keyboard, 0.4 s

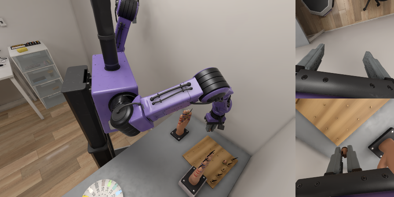R 386 690 505, 0 100 0, -100 0 -4, 16. L -103 219 1080, 0 100 0, -28 0 96, 94. Base. Camera 816, 1 66 75, 100 -1 0

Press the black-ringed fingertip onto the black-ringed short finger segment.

R> a52 r68 w21 q41 x16
